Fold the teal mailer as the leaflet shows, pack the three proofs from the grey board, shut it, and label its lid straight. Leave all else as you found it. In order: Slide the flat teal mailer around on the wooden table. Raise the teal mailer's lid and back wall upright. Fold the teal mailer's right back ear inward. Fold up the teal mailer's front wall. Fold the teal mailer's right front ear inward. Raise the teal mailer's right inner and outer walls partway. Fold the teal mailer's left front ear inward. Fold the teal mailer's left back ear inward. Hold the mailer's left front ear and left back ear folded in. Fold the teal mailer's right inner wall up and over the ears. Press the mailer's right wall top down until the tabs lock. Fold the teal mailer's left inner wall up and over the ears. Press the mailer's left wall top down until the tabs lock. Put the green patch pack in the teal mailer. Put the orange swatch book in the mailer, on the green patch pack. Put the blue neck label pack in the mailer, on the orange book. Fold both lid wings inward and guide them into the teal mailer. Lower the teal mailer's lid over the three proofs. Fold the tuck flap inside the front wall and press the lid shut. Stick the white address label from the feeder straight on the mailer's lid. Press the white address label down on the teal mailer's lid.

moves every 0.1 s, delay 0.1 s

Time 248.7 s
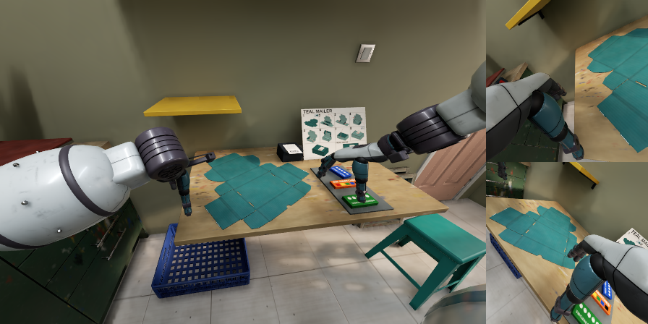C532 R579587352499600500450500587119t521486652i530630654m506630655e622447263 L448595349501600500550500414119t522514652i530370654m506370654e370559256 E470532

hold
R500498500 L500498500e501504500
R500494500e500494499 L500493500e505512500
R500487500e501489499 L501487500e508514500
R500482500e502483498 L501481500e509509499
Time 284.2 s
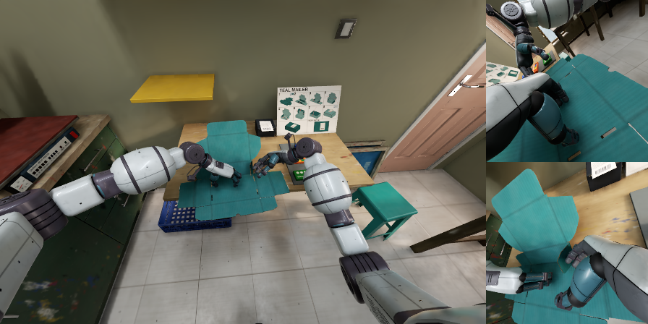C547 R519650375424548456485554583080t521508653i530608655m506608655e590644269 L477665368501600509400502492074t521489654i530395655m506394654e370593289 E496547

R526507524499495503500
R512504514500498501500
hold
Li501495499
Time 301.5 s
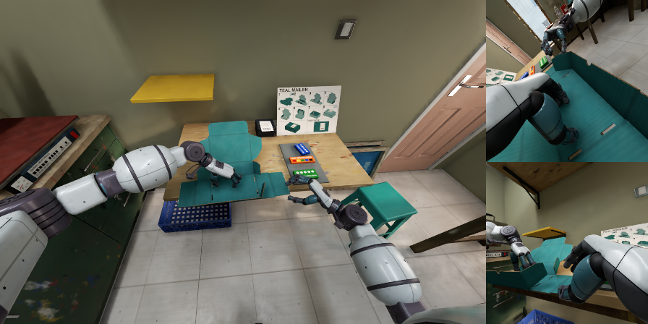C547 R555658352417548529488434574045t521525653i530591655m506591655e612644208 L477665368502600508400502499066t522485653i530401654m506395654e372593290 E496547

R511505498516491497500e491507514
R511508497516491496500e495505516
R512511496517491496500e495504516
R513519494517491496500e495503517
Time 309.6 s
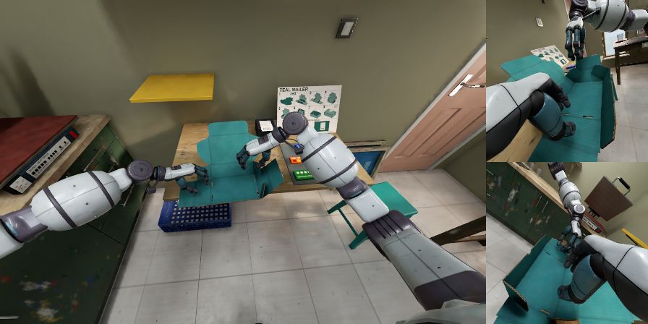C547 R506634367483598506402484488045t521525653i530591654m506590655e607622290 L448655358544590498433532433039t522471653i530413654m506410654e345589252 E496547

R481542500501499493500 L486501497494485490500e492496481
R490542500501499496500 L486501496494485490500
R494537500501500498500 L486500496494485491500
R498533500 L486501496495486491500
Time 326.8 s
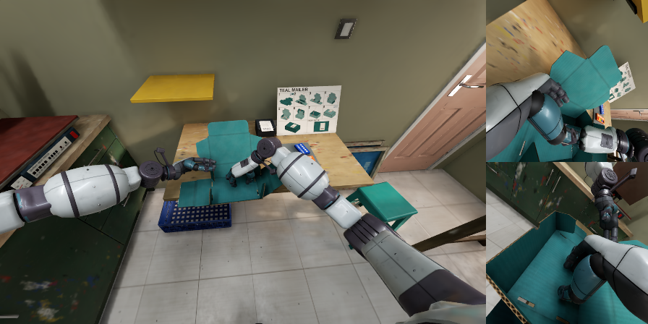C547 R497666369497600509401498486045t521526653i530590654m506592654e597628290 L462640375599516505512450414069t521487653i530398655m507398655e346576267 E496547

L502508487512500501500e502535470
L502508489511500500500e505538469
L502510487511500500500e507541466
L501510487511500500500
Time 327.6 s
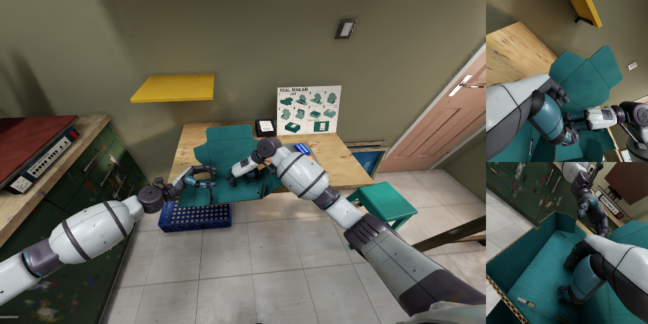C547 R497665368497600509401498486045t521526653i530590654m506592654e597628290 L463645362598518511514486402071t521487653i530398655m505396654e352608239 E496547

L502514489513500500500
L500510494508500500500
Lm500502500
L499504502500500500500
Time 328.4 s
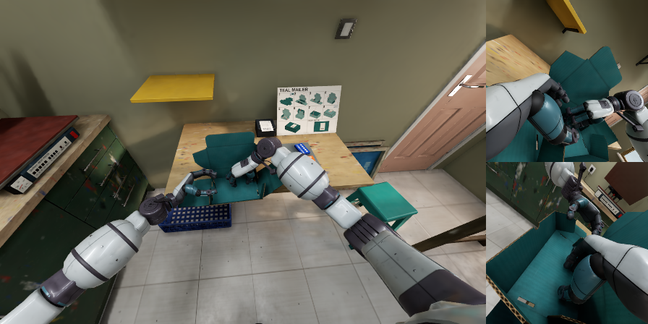C547 R497665369497600509401498486045t521526653i530590654m506592654e597628290 L464649357597518514514504401070t523487653i530398655m505396655e364626224 E496547

L500503503500500500500t499491500i500509500m501509500
L499503503501500500500t498489500i500510500m500511500
L499503503502500500500t498489500i500511500m500511500
L499504504502500500500t498490500i500511500m500511500
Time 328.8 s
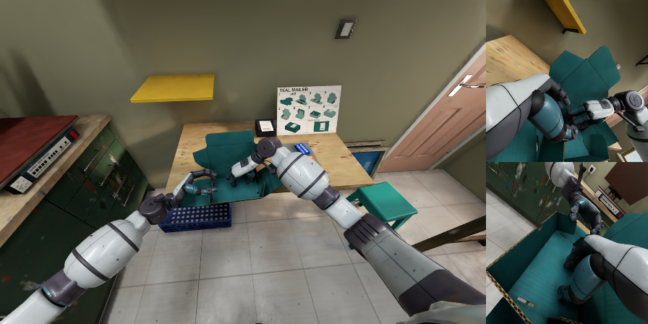C547 R497665368497600509401498486045t521526653i530590654m506592654e597628290 L463649358597518515514505401051t523478653i530407655m506406655e364626224 E496547

L500504504503500500500t499491500i500511500m500511500
L501505504505500501500t499491500i500505500m500506500
L500506503505500501500t499497500i500504500m499505500
L500506503505500500500i500501500m499501500
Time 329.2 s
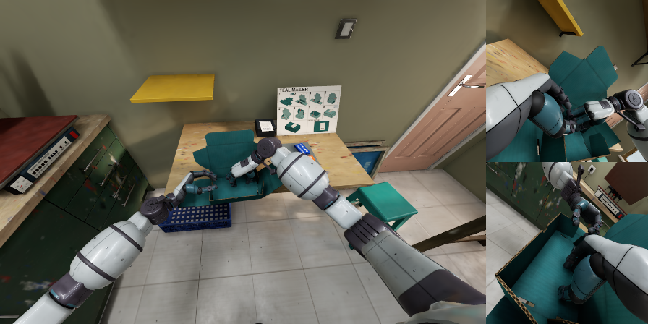C547 R497665368497600509401498486045t521526653i530590654m506592654e597628290 L464649359597518516514511402029t523466654i530418655m506417655e369631222 E496547

L500506504505500500500t500489497i499510498m500506498
L500507504505500501500t500477493i499516495m500509497
L500507504505500501500t500478493
L499506504505500500500t499491497i500504498m500503499
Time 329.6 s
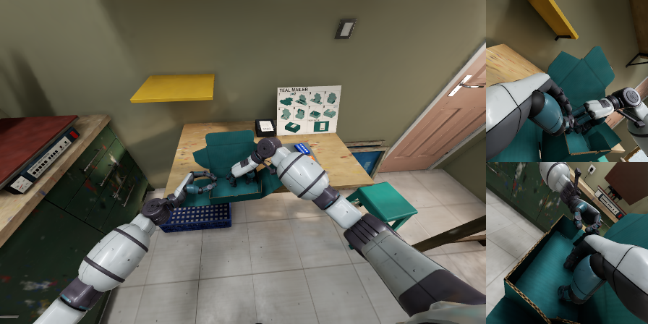C547 R497665369497600509401498486045t521526653i530590654m506592654e597629290 L463650360597518517514519403003t524451650i529431652m506425653e376636220 E496547

R500512501 L500506503505501500500t499503502i500496502m500498501
R500508501 L499507503505500500500t498507503i500495502m500496502
R500500500 L499507504505500501500t498509503i500494502m499496502
R500490499 L500507503504500501500t497510502i500495501m499496501
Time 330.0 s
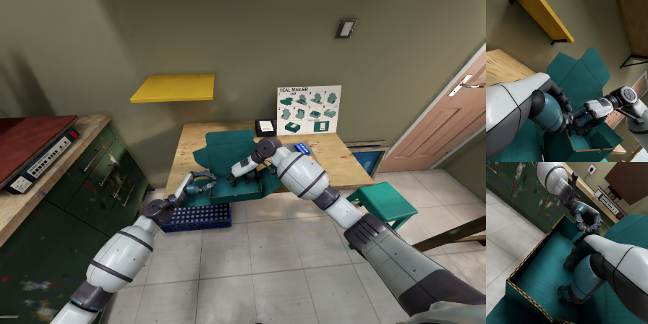C547 R497665368497600508401498486045t521526653i530590655m506592654e597628290 L463651360597517518514526404002t525449650i529428653m507426653e383641218 E496547

R501474498t501498500i500501500m500501500 L500507502503500500500t496510502i500496501m499496501
R502461496 L500509500t496509502i500497501
R505454494499500502500 L500510499500500500500t496509502m499497501
R510452494499501504500 Li500498500
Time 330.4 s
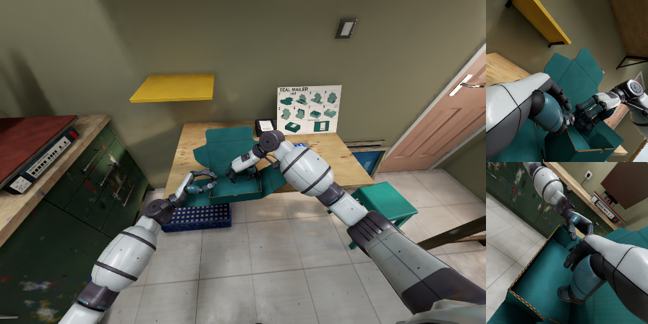C547 R497655367495600508401496486048t521524653i530592655m506593654e599626291 L464651360597516519513531406010t526453651i529423654m507422654e387644217 E496547

R518455495498501508500 Lt495510502
R527461497498501511500 L500510499
R538472501497501512500
R547483504497502513500
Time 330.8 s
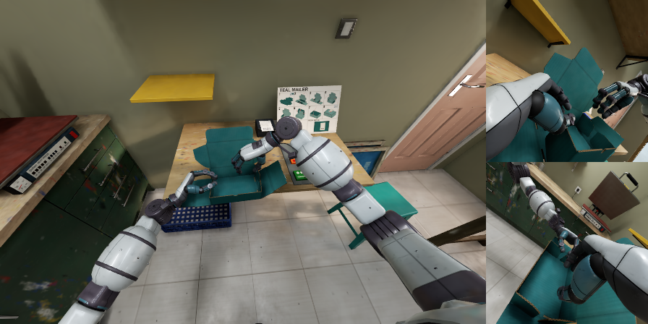C547 R506634364483598507402484488049t522523653i530592655m506593654e607623289 L464651361597517519513531406012t528453651i529421654m507421654e387644217 E496547

R553491507497502514500
R555495508497502514500
R555499510497502514500
R555504511497502515500
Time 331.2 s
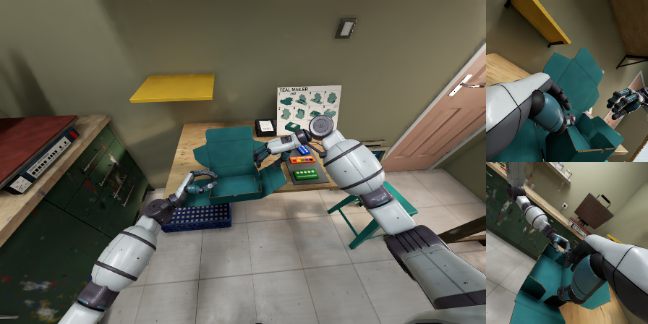C547 R527629366463593504407464491049t522523653i530592655m506593654e619622279 L464651361597517519513531406012t528453651i529421654m507421654e386644217 E496547

R554512512497502516500 Lt493510502
R552519513497502516500
R547524514497502517500
R540528514497502516500
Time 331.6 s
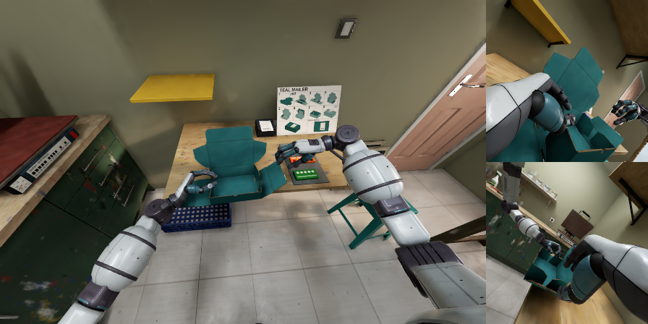C547 R549633371442581502419442495049t522523653i530592655m506593654e623625270 L464651361597517519513531406012t528453651i529421654m507421654e386644218 E496547

R523536511497502513500
R505542508497502510500
R488547506498501507500
R480547505499501505500
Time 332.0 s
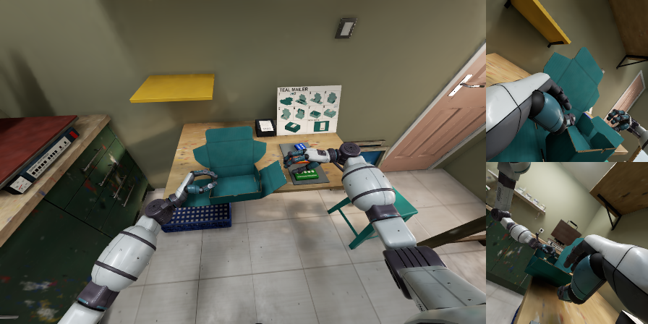C547 R556645375428570501430428499049t522523653i530592655m506593654e616630269 L464651361597517519513531406012t528454651i529421654m507421654e386644217 E496547

R485531503
R492514501i500501500
R498502500500500499500
Ri500502500
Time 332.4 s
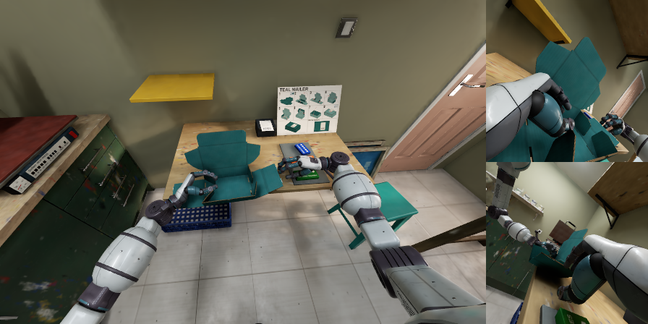C547 R551656376425566501434425500048t522523653i530591654m506593654e610634270 L464652360597517519513531406022t521463653i529421654m506419655e388644216 E496547

Ri500502500
hold
Rt500502500i500500501m500498500 L499502500498500499500t500501500i500499500
Rt500505500i500496500m500495500 L496499499493500499500t500505501i500495501m500496500e480487503
Rt500509500i500492500m500492500 L493496499487500498500t500512501i500488501m500489500e462475506
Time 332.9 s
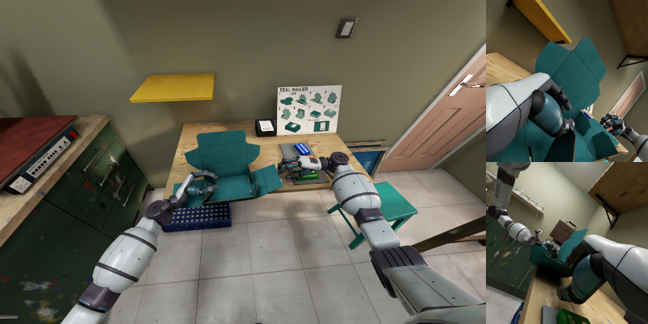C547 R551657376425566501434425501048t522524653i530592654m506593654e609634270 L464653360597517519514530406023t521463653i529421654m506419655e387644216 E496547

Rt500511500i500490500m500490500 L490495498484499498500t500517500i500484500m500488499e454467510
Rt500502500i500498500m500499500 L490496498484499498500i500487500m499487500e453463512
R502500501t501513497i500491498m500495499 L490495498484499498500t500510500m498489500e454458516
R503499501t499500500i500498500m500498500 L490496499484499497500t500505500m498490500e456455518
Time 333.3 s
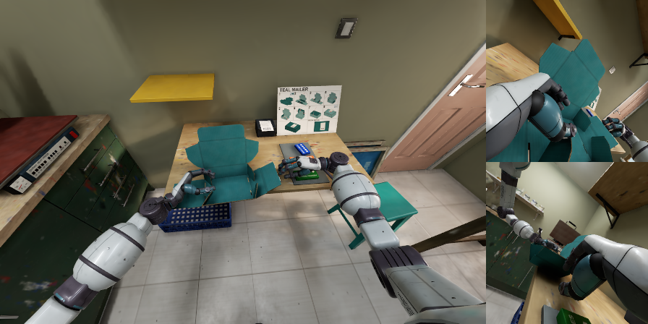C547 R551657376425566501434425501030t522533653i530583655m506583654e609634270 L461649360597517517515512402051t521478653i529405655m507408654e370632220 E496547

R503498502t499502500i500497500m500495500 L490498499485499498500t500501500e463458518
R502499501t500502500i500499500m500499500 L490501498488499499500m497495500e472466514
R502498501t502519495i500488497m500494498 L492503498e485481506
R502498501t500500501i500499500m500499500 L495505498e496496499
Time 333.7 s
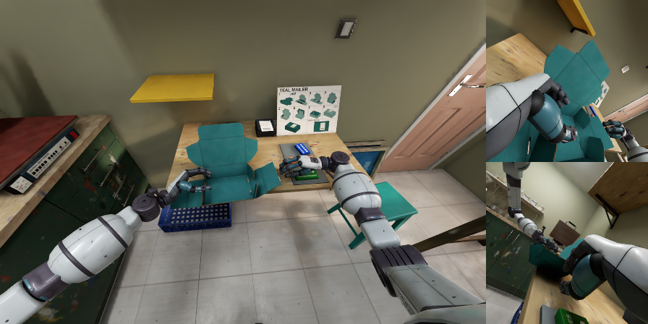C547 R552656376425566501434425501023t521537653i530580654m506580654e610634270 L457646359597518515516494402059t521482653i529403655m508402654e355616227 E496547

Rt500505499i500497499m500497499 L498507498500500499500m496496501e503505495
Rt499490503i500506502m500502501 L498507499501500499500e506509493
L498507499501500499500m495496501
L499507499501500499500m495497500
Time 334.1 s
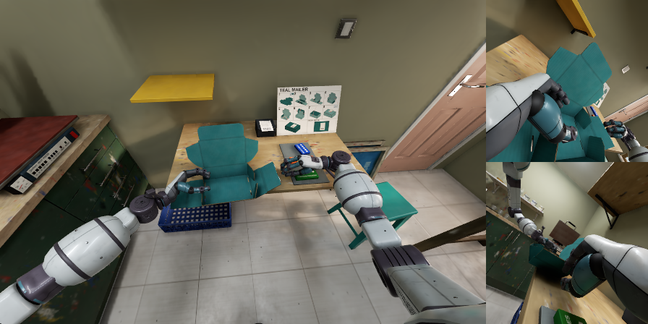C547 R553655376425566501434425501013t522543652i530576653m506578653e610633270 L456646358597518516517496401059t521481653i529403655m507402654e356617225 E496547

R500501501
L499506501498500499500
Lm496497501
Lm496497501
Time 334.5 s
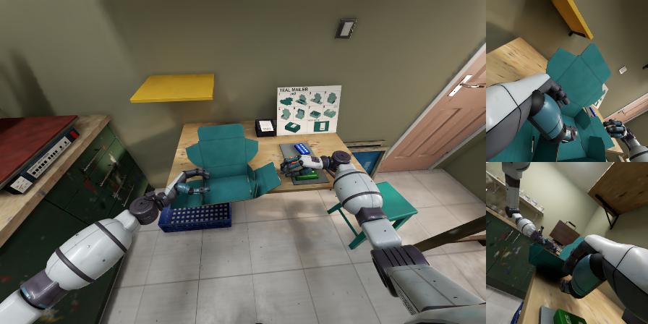C547 R553655376425566501434425501021t521537653i530579655m506579654e610633271 L456646357597518516517499401058t521481653i529403655m506402654e358620223 E496547

hold
L499506501m496497500
R500501502
R499501503
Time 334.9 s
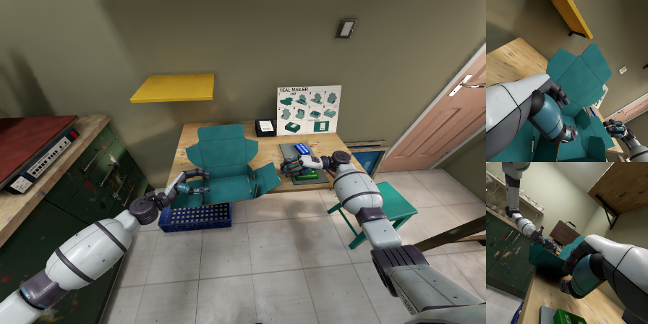C547 R553655376425566501434425501021t521537653i530579655m506579654e610633271 L456646357597518516517499401058t521481653i529403655m505403655e358620223 E496547

hold
hold
R500500501 Lm497495500
hold
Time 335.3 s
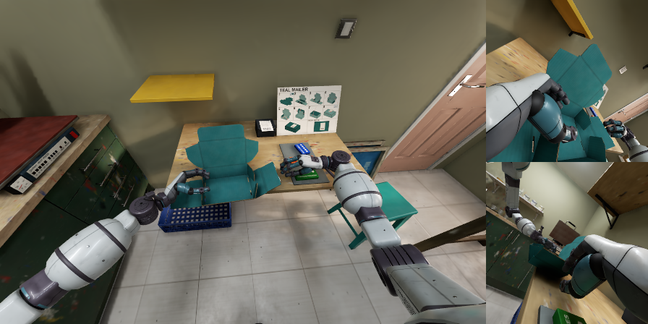C547 R553655377425566501434425501021t521537653i530579655m506579654e610633271 L456646357597518516517499401058t521481653i529403655m505404654e358619222 E496547

R496505502500501501500 L499507502499501499500t500496500i500504500m500502500
R488512502500504503500 L499508502502501500500t500493500i500507500m500507500
R482515502500504505500 L499509502504500500500t500490500i500510500m500510500
R482512502500503504500 L499508502505500500500t500489500i500511500m499510501
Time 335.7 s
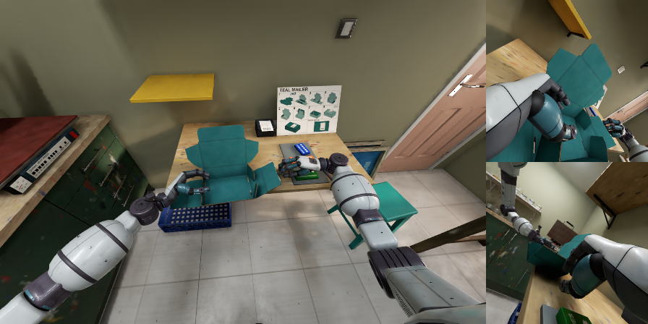C547 R549658377423564503436423503021t521537653i530579655m506579654e608635270 L456647357597518516516503401048t521477653i529408655m507410654e360622221 E496547

R484503502500501501500 L500507502505501500500t500490500i500506500m499504501
R485493501500497498500 L500507502505501500500t500497500i500506500m499504500
R486485501500494495500 L500507502505500500500t499497500i500504500
R486483501500493494500 L499508502506500500500t499495499i500505499m499503499
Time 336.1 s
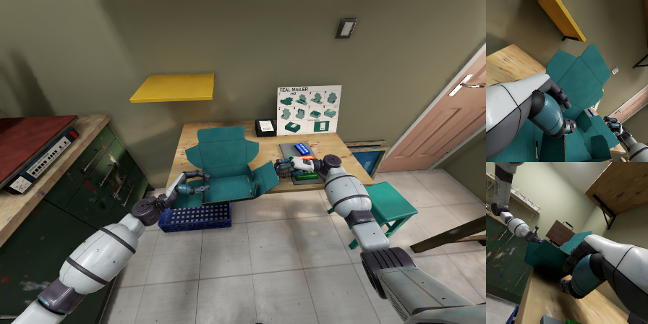C547 R543657377423563502437423502022t521537653i530579655m506579654e604637270 L456649358597518518516512402028t524466653i529417655m506418654e368630218 E496547

R486483501500493494500e506489514 L500508502506500500500t499481495i500513496m500506498
R486483501500493494500 L500509502505500500500t500472490i500520493m500510497
R489487501500494495500 L500509503505500500500t499482494i500513496m500506498
L500508503506500500500t499497499i500501500m499500500
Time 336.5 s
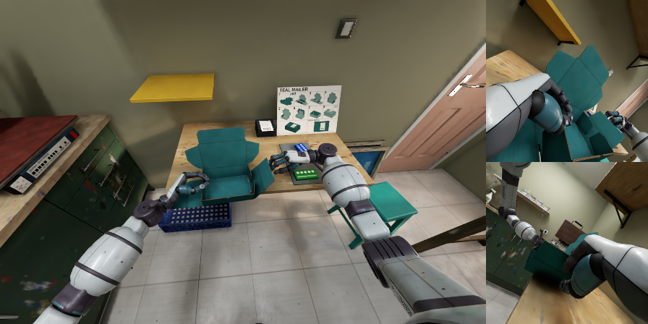C547 R537650377429570495430429494022t521537653i530579655m506579654e606633276 L456650359597517519515521403000t524446648i529432651m507428651e375636215 E496547

R499500500 L500508503506500500500t499505502i500497501m499495502
L500508502505500500500t498509503i500495502m499493503
L500509502503500500500t498510503i500495501
L499509501501500500500t497511503i500495501m499495501
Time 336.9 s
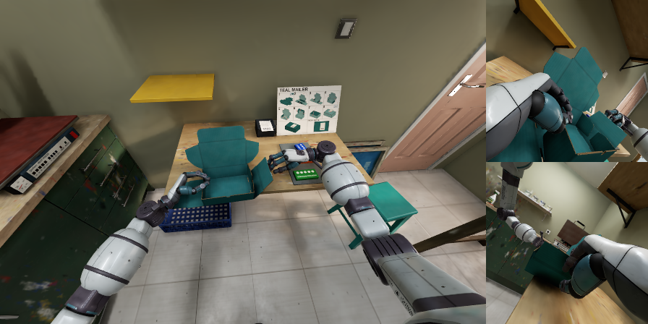C547 R536650377430571494429430494022t521537653i530579655m506579654e606632277 L456651359596517521515529406000t525447649i530428652m507426652e383642214 E496547

L499510500t496512503i500496501
L500510500i500497501m499497501
L500510500499500499500t495512503i500498501
Lt495512503i500498501
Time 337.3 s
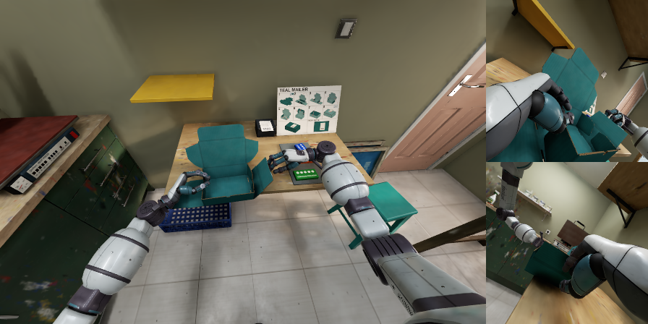C547 R536650377430571494429429494022t521537653i530579655m506579654e606632277 L456651360596517521515531406008t527450650i530423654m507422653e385643215 E496547

L500510499t494512503
hold
Lt494512502
hold
hold
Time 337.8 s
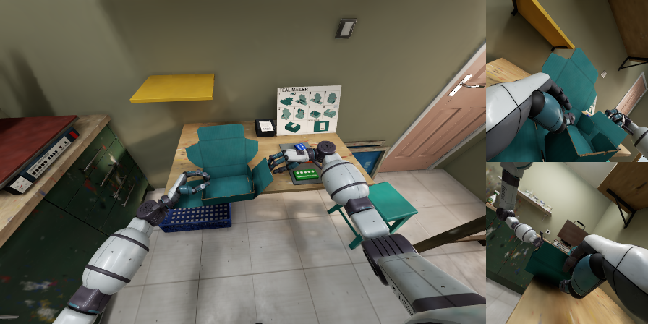C547 R536650377430571494429429494022t521537653i530579655m506579654e606632277 L456651360596518521515532406010t528452651i530421655m507421654e385643215 E496547

R499499502
hold
hold
hold
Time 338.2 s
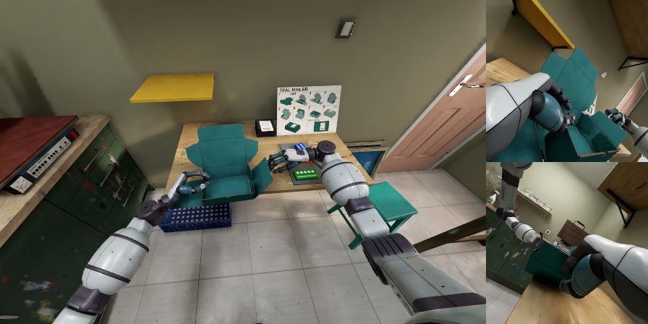C547 R536649377430571494429429494022t521537653i530579655m506579654e606632277 L456651360596518521515531406010t528452651i530421655m507421654e384642215 E496547

Rt500497500i500503500m500503500 L500511499497500498500
R500501501500499499500t500493500i500507500m500506500 L500512499495500498500
R500502501t500490500i500510500m500509500 L500513499494499498500
R500502502t500491500i500509500m500509501 L499513499493499498500m498499500
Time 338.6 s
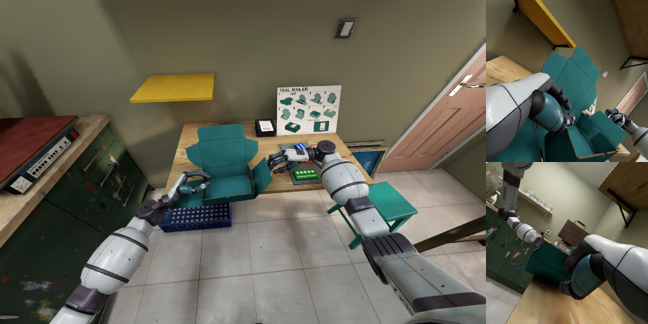C547 R536649377430571493429430493030t521533653i530583655m506583654e606632278 L456651360596518520515528405011t528453651i530421655m508421654e383642216 E496547

R500503502500500499500t500494500
R500502502500499499500m500503500
R500502502
R500502503
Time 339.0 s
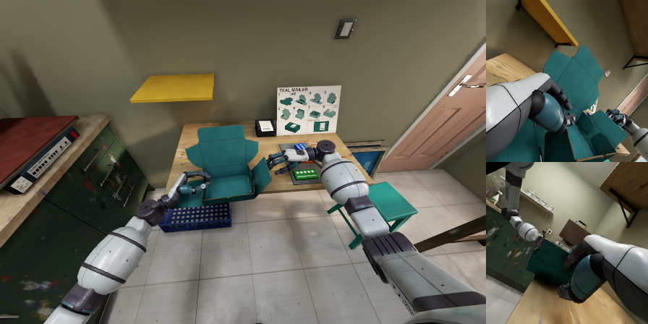C547 R537650377431572493428431492044t521526653i530591655m506590655e606631279 L456651360596518520515525404011t529453651i530421655m508422654e380640216 E496547

R500502502500500499500
hold
R499501502
hold
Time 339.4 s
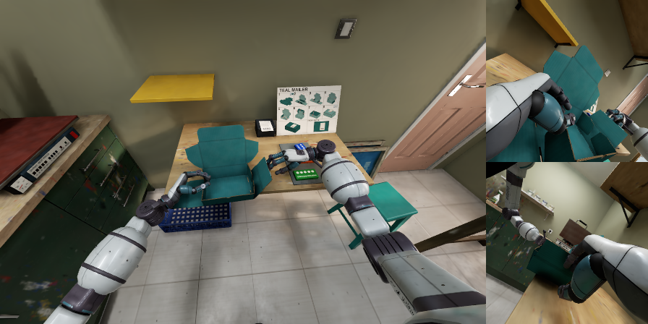C547 R537650377431572493428431492045t521526653i530591655m506591654e606631279 L456651360596518520515525404012t529453651i530421655m508422654e380640216 E496547

hold
hold
hold
R499502503
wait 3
L498514500497500498500t494500500i500509498m498505500
L498514499496500498500t495489496i500516495m498509498
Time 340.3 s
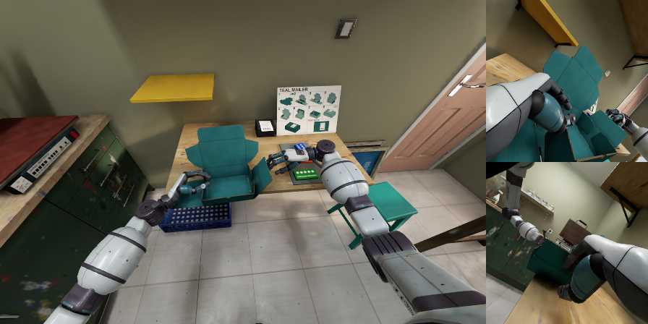C547 R537650378431572493428431492045t521526653i530591655m506591654e606631279 L456651360596518520515525404012t529453651i530421655m508422654e380640216 E496547

L499514498t497477490i500523492m498512496
L499512499496500498500t497482492
L499511500496500498500t497491497i499511497m499499501
L498511500t496497500i499508498m499493504
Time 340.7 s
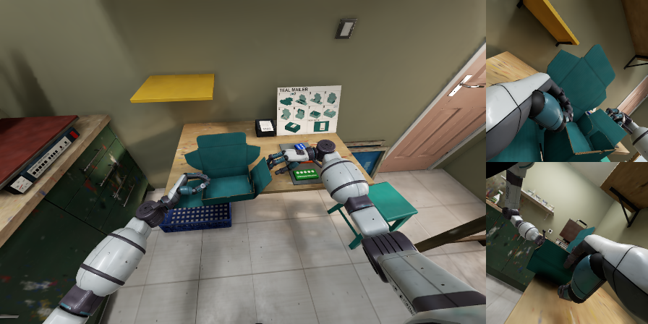C547 R537650377432573493428431492045t521526653i530591655m506591654e606631279 L456652359596518519515523404000t527443648i531430653m507438648e379639215 E496547

Lt496501501i499504499m499492504
L499511501t496505501i500502499m499492503
Lt495507502i500501499m499492503
Lt495509503i500500499m499492504
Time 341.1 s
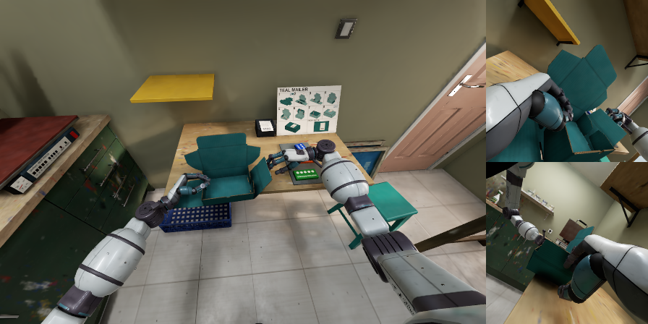C547 R537650378432573493428431492045t521526653i530591655m506591654e606631279 L456652359596518519515522404000t527444649i530429654m507435650e379639215 E496547

Lt495510503i500499500m499491503
Lt495510503i500499501m499492503
Lt494510503i500499501
Lt494511503m499493503
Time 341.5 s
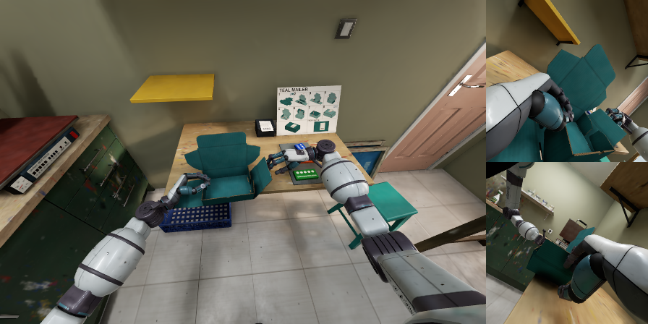C547 R537650378431573493428431492045t521526653i530591655m506591654e606631279 L456652359597518519515522404000t527446650i530427654m507433652e378638215 E496547

Li500499500
Lt494510502
R494498501500499498500
R484491500501496494500 L498512501499500499500t494510502
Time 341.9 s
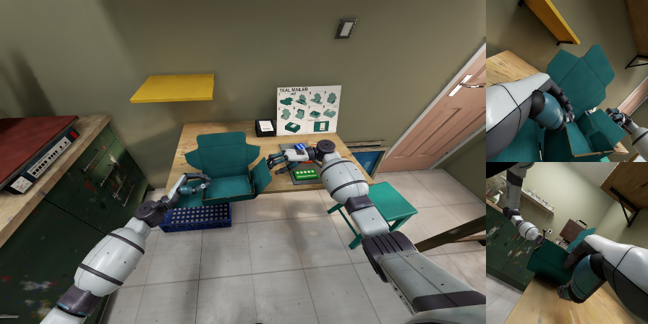C547 R537650378431573493428431492045t521526653i530591655m506591654e606631279 L456652359597518519515522404000t528448651i530426654m507432652e378638215 E496547

R475485499502496491500 L498512501500500499500
R470484498503498490500 L498512501
R470488496504501491500
R470490496506503491500
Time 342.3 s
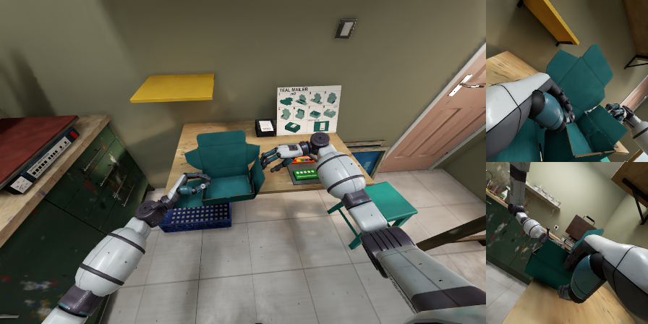C547 R528645376441580493421440487045t521526653i530591655m506591654e606629282 L456651359596518519515523404000t528449651i530426654m507431653e379639215 E496547

R470492495508503490500 L499512501
R470494495509504490500
R471498495510504490500m500501501
R475501496512504489500
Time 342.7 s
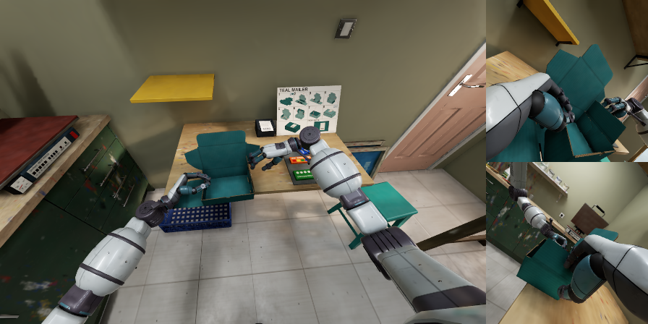C547 R518642374452587503413453485045t521526653i530591655m506590654e606630281 L456651359596518519515523404000t528449651i530426654m507431653e379639215 E496547

R479503496513504488500
R482506496512503488500
R484508497512503488500i500505501m500500499
R486510499513502488500i500506501
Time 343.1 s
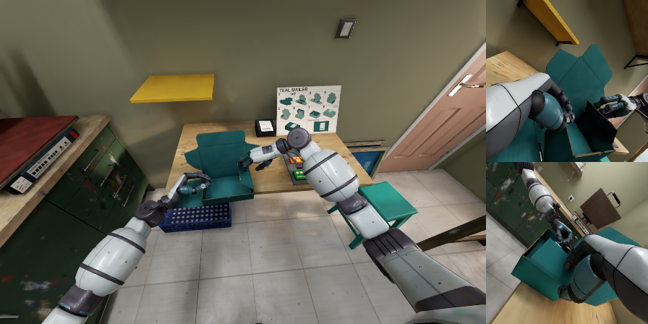C547 R508643372470593523405473484043t521525653i530587654m506591655e607630280 L456651359596518519515523404000t528449651i530426654m507431653e379639215 E496547

R488514499514502490500i500506501
R490518500514502492500i500506501
R493522501515501495500
R496526502515501497500i500505501
